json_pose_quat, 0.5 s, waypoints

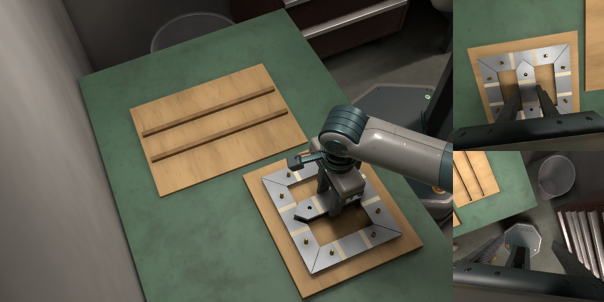R 360 -35 293, 0 0 -100, 0 -100 0, 128. L 353 582 59, -1 0 -100, 48 -88 0, 43. Base. Camera 448 1058 998, 12 -52 -84, -99 -12 -7
{"right": {"position": [0.360, -0.035, 0.293], "rotation": [0.001, 1.000, 0.000, -0.001], "gripper": 0.128}, "left": {"position": [0.353, 0.582, 0.059], "rotation": [0.001, -0.969, -0.245, 0.003], "gripper": 0.043}, "base": [0.000, 0.000, 0.000]}

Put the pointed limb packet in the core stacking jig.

{"left": {"position": [0.354, 0.582, 0.036], "gripper": 0.032}}
